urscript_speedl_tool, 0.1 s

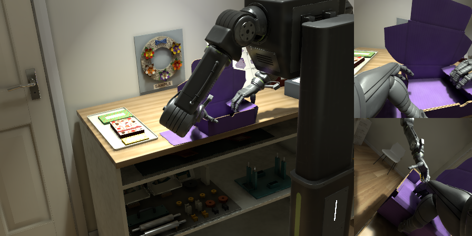R 240 706 1671, -25 96 -12, -86 -28 -43, 69, tips 13 -2 104, 18 80 105, 3 78 105, -10 79 102, -23 80 90. L 80 687 1586, 60 64 48, 56 9 -83, 81, tips 13 23 96, 17 -82 105, 7 -98 101, -12 -87 102, -24 -83 88. Base. Camera 1597, -3 40 92, 100 7 0

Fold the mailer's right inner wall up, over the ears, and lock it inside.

speedl(in_tool([0.000, 0.000, 0.000, 0.00, 0.00, 0.00]), a=5) # right
rq_move(86) # right
set_thumb([-0.001, 0.011, 0.001]) # right
set_index([-0.003, -0.015, 0.004]) # right
set_middle([0.000, 0.000, 0.000]) # right
set_ring([0.000, 0.000, 0.000]) # right
set_little([0.000, 0.000, 0.000]) # right
speedl(in_tool([0.000, 0.000, 0.000, 0.00, 0.00, 0.00]), a=5) # left
rq_move(0) # left
set_thumb([0.000, 0.000, 0.000]) # left
set_index([0.000, 0.000, 0.000]) # left
set_middle([0.000, 0.000, 0.000]) # left
set_ring([0.000, 0.000, 0.000]) # left
set_little([0.000, 0.000, 0.000]) # left
set_base([0.000, 0.000, 0.00])
